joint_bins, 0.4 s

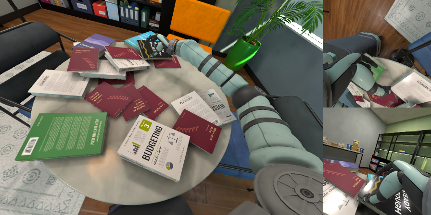R joints 73 62 -39 74 101 -25 16, 785 -237 827, 38 61 -70, 87 2 50, 41, tips 13 3 104, 13 76 105, 5 37 63. L joints 94 88 -57 94 -86 105 -27, 582 268 877, 48 -64 -60, 76 -3 64, 41, tips 13 -3 104, 13 -76 105, 5 -36 62. Torso joints 67. Base. Head -24 35. Camera 276 -36 1133, 46 -34 -82, -38 -91 16

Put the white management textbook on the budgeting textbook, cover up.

127 127 129 127 129 128 125 130 128 128 128 128 128 128 128 128 128 128 127 129 128 128 126 133 131 128 128 128 128 128 128 128 128 128 128 128 128 128 128 128
